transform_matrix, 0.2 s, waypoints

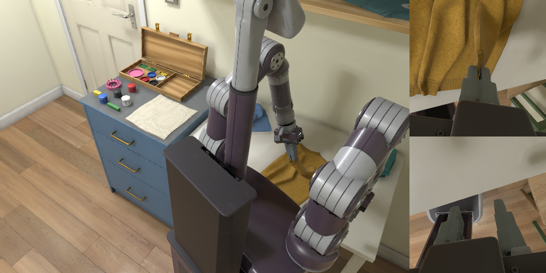R 307 -167 880, -1 -1 -100, 15 -99 1, 40. L 371 101 886, 7 -39 -92, 16 -90 40, 3. Base. Camera -410 -323 1751, 46 57 -68, 78 -63 0
right matrix: 0.989 0.148 -0.007 0.307 0.148 -0.989 -0.012 -0.167 -0.009 0.011 -1.000 0.880; gripper: 0.040
left matrix: 0.985 0.155 0.068 0.371 0.170 -0.904 -0.393 0.101 0.001 0.399 -0.917 0.886; gripper: 0.003
base: 0.000 0.000 0.000

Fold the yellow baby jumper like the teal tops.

right matrix: 0.988 0.156 0.001 0.300 0.156 -0.988 -0.003 -0.126 0.001 0.003 -1.000 0.867
left matrix: 0.986 0.152 0.075 0.368 0.170 -0.887 -0.429 0.121 0.001 0.436 -0.900 0.872; gripper: 0.001
